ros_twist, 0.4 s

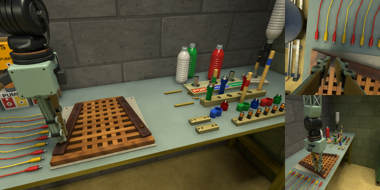R 610 -208 63, -1 1 -100, 100 -2 -1, 17. Base. Camera 152 -356 429, 84 -23 -50, -27 -96 -2

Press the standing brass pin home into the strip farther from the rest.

twist: {linear: {x: 0.024, y: -0.102, z: 0.082}, angular: {x: 0.00, y: -0.01, z: -0.09}}
gripper: {position: 0.018}
cmd_vel: {linear: {x: 0.000, y: 0.000}, angular: {z: 0.000}}
